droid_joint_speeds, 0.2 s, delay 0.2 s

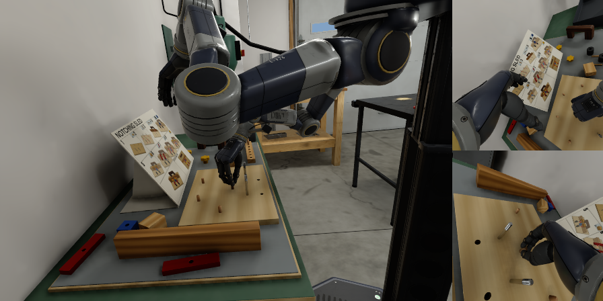R joints 17 36 -66 91 44 -65 -14, 432 85 58, 0 7 -100, 39 92 6, 1, tips 15 37 124, 24 54 126, 6 53 125, -10 42 60, -22 40 54. L joints 40 84 -55 98 68 -94 28, 522 150 336, 0 0 -100, -94 34 0, 96, tips 15 12 123, 21 -106 124, 4 -106 125, -13 -107 122, -28 -104 102. Torso joints 633. Base. Camera 131 722 417, 41 -85 -33, -91 -40 -11

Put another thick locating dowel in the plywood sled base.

[0.01, -0.05, -0.02, -0.05, -0.02, 0.07, -0.06, 1.00, -0.004, -0.013, 0.007, 0.003, 0.006, 0.002, 0.002, 0.006, 0.001, 0.000, 0.000, 0.000, 0.000, 0.000, 0.000, 0.00, 0.00, 0.00, 0.00, 0.00, 0.00, 0.00, 0.00, 0.000, 0.000, 0.000, 0.000, 0.000, 0.000, 0.000, 0.000, 0.000, 0.000, 0.000, 0.000, 0.000, 0.000, 0.000, 0.000, 0.000, 0.000, 0.00]
